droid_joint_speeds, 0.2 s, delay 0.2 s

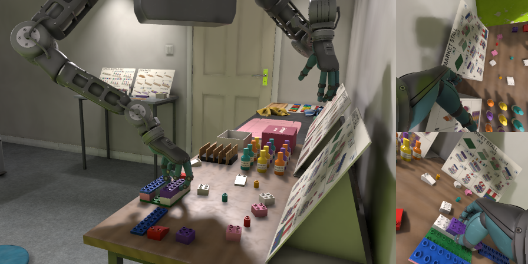R joints 6 48 -68 104 3 -27 34, 296 -120 41, 1 2 -100, 70 71 3, 25, tips 15 25 124, 24 65 125, 7 65 124, -10 43 56. L joints -18 53 3 139 47 -97 36, 303 305 307, -46 0 -89, -89 0 46, 96, tips 15 12 123, 21 -106 124, 4 -106 125, -13 -107 122. Torso joints 562. Base. Camera 1121 -364 390, -91 34 -22, 34 94 2

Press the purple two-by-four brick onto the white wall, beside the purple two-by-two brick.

[0.00, 0.00, 0.00, 0.00, 0.00, 0.00, 0.00, 0.89, 0.000, 0.000, 0.000, 0.000, 0.000, 0.000, 0.000, 0.000, 0.000, 0.000, 0.000, 0.000, -0.01, 0.00, 0.00, 0.00, 0.00, 0.00, 0.00, 0.00, 0.000, 0.000, 0.000, 0.000, 0.000, 0.000, 0.000, 0.000, 0.000, 0.000, 0.000, 0.000, 0.001, 0.000, 0.000, 0.00]
